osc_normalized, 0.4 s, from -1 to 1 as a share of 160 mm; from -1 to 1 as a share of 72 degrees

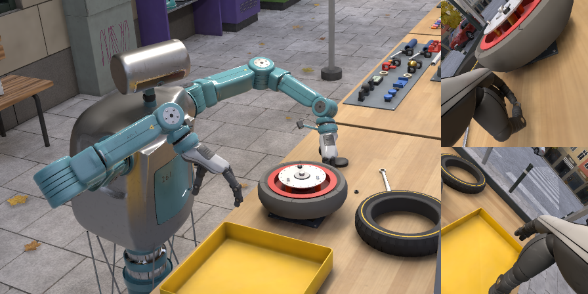R 447 -262 265, 0 0 -100, 100 0 0, 96, tips 15 -12 123, 21 106 124, 4 106 125. L 533 335 20, 0 0 -100, -50 86 0, 1, tips 18 -34 106, 18 -57 108, 7 -44 64. Base. Camera 1081 -1378 1020, -43 79 -44, 89 45 -8

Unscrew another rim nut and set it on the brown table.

[0.000, 0.000, 0.000, 0.000, 0.000, 0.000, -1.00, 0.000, 0.000, 0.000, 0.000, 0.000, 0.000, 0.000, 0.000, 0.000, 0.000, 0.001, -0.130, 0.000, 0.000, 0.000, 1.00, 0.000, 0.000, 0.000, 0.000, 0.000, 0.000, 0.000, -0.003, 0.009, 0.000, 0.000, 0.000]
